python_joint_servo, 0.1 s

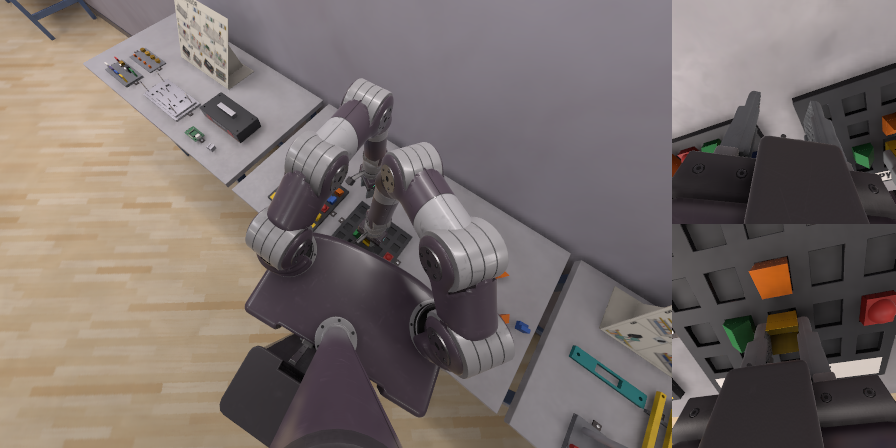R joints -46 52 31 99 6 -3 52, 280 36 45, 1 0 -100, -20 -98 0, 30. L joints -8 57 20 87 1 16 -38, 464 134 73, 1 -1 -100, -70 -72 0, 48. Torso joints 884. Base. Camera -7 28 884, 32 17 -93, 47 -88 0
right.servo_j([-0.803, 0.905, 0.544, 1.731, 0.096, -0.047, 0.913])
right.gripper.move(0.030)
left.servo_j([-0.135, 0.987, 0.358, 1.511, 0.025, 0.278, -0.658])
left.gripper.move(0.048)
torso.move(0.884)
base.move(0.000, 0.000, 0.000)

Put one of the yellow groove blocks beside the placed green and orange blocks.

right.servo_j([-0.802, 0.929, 0.559, 1.700, 0.074, -0.058, 0.935])
right.gripper.move(0.017)
